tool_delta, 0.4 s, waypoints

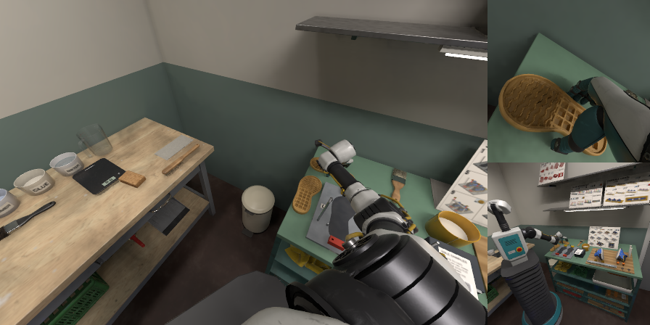R 438 653 597, 0 100 0, 69 0 72, 80, tips 15 -1 124, 21 94 126, 4 94 125, -13 95 122, -28 96 107. Base. Head -30 45. Camera 671, 0 71 70, 100 0 0

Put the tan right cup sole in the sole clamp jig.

R500500500500500500488t500507500i500496500m500494500r500494500l500496502 E501500
